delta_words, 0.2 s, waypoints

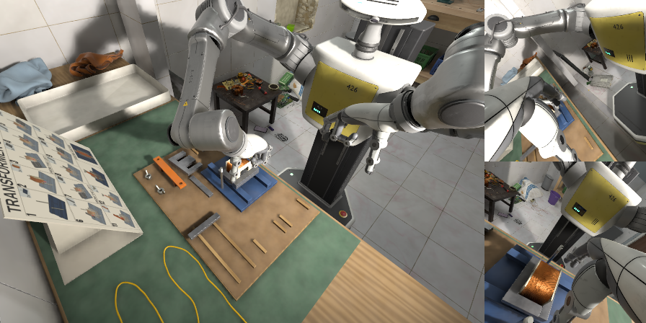R 29 499 438, 0 100 2, 76 -1 65, 102, tips 9 -8 134, 25 110 135, 7 110 136, -11 44 71. L 247 358 369, -1 100 0, 55 1 -83, 103, tips 9 9 133, 26 -111 135, 7 -111 135, -11 -44 71. Base. Camera 602, 2 74 68, 100 -3 0

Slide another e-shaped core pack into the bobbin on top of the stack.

R left 1 up 22 tipaway 0 close 12t501505501i500495500m500493500r500500500 L right 0 open 1t500500500i500500500m500500500r500501500 B500500500
